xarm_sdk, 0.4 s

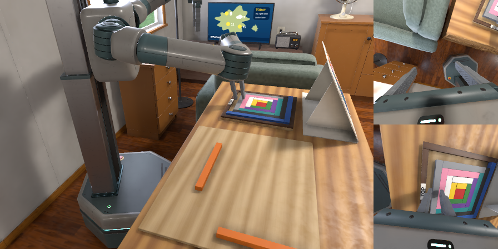R 590 -57 49, 22 -11 -97, 86 -45 24, 26. L 433 361 293, 0 0 -100, 0 -100 0, 128. Base. Camera 276 -1203 595, 5 86 -51, 100 -7 -3
right.set_servo_cartesian([589.8, -56.9, 48.7, 166.0, -0.1, 62.6])
right.set_gripper_position(173)
left.set_servo_cartesian([433.0, 360.9, 292.8, 180.0, 0.1, 0.0])
left.set_gripper_position(850)
base.move(0.0, 0.0, 0.0)

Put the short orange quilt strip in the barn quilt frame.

right.set_servo_cartesian([572.6, -146.2, 82.3, 172.4, -1.5, 51.6])
right.set_gripper_position(220)
left.set_servo_cartesian([432.8, 360.3, 293.1, 180.1, 0.1, 0.0])
